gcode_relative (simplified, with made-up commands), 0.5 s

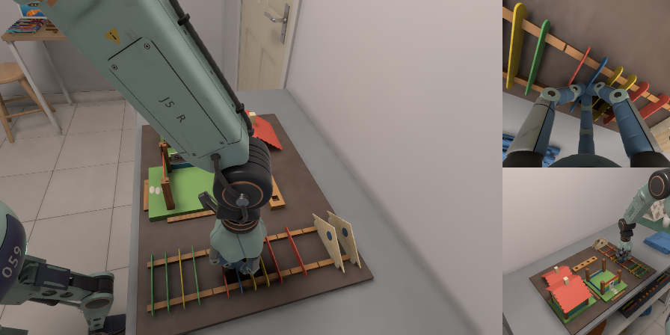R 480 -117 834, 0 0 -100, 100 0 0, 0, tips 0 -9 146, 5 4 146, -5 4 145. Base. Camera 409 -334 1320, 25 67 -70, 96 -27 8

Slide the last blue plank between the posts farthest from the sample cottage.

G91 G1 X-0.4 Y2.7 Z71.3 A0.0 B0.0 C1.0 S27.3
M100 (thumb) 0.0 1.7 -1.7
M100 (index) -2.3 -1.2 -2.5
M100 (middle) 1.9 -0.9 -2.8
